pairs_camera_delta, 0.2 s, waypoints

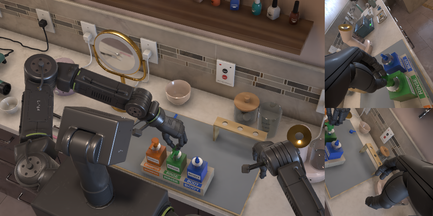R 267 160 1250, 6 66 75, -5 -75 66, 46, tips 12 10 104, 20 68 105, 5 69 106, -8 34 55, -18 33 50. L 41 120 1438, 11 67 74, -97 -9 23, 3, tips 12 -31 104, 19 -46 105, 5 -46 104, -8 -33 56, -18 -33 50. Base. Camera 2192, -6 -66 -75

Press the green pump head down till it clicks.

R: position x=+1 y=-1 z=+1 rotation rx=+0.0 ry=-0.1 rz=+0.0 grip=-1 thumb thumb_x=+0 thumb_y=+0 thumb_z=+0 index index_x=+1 index_y=+0 index_z=+0 middle middle_x=+0 middle_y=+0 middle_z=+0 ring ring_x=+0 ring_y=+0 ring_z=+0 little little_x=+0 little_y=+0 little_z=+0 | L: position x=+0 y=+5 z=+6 rotation rx=-0.2 ry=-0.3 rz=+0.4 grip=+1 thumb thumb_x=+2 thumb_y=-2 thumb_z=+0 index index_x=+0 index_y=-3 index_z=+1 middle middle_x=+1 middle_y=-4 middle_z=+3 ring ring_x=+0 ring_y=+0 ring_z=+0 little little_x=+1 little_y=+0 little_z=+0 | base forward=+0 left=+0 turn_left=+0.0
